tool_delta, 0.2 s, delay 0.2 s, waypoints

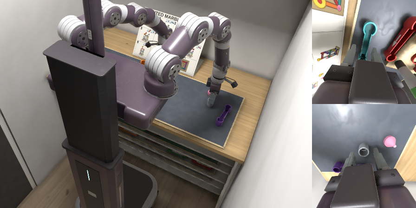R 361 1043 1079, 0 100 -1, 27 1 96, 56. L 98 1045 1332, 0 100 0, -31 0 -95, 48. Base. Camera 1111, 4 72 70, 100 -6 0

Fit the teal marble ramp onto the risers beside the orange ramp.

R500500500500500500500 L497505526500501499500 B500500500
